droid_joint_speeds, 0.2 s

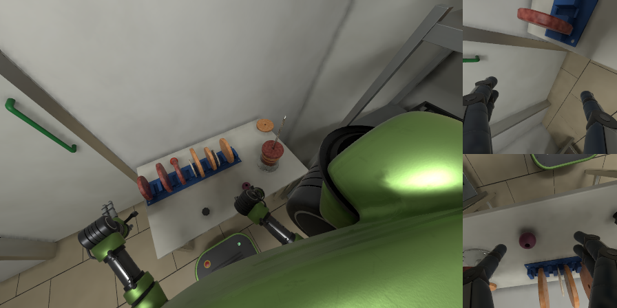R joints -19 -36 131 -43 -94 -60, 296 -243 122, 35 -2 -93, 11 99 2, 107, tips 0 -63 146, 12 61 147, -12 61 147. L joints 16 -13 123 0 -100 0, 478 336 181, 74 22 -64, -62 -17 -77, 126, tips 0 75 145, 12 -74 147, -12 -74 147. Torso joints 647. Base. Head -29 56. Camera 95 -33 922, 49 -27 -83, -48 -88 0

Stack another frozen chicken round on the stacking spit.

[0.00, 0.01, 0.00, 0.00, 0.00, 0.00, 0.15, 0.000, 0.000, 0.000, 0.000, 0.000, 0.000, 0.000, 0.000, 0.000, 0.00, 0.00, -0.01, 0.00, 0.00, 0.00, 0.00, 0.000, 0.000, 0.000, 0.000, 0.000, 0.000, 0.000, 0.000, 0.000, 0.000, 0.002, -0.299, 0.00, 0.00, 0.00]
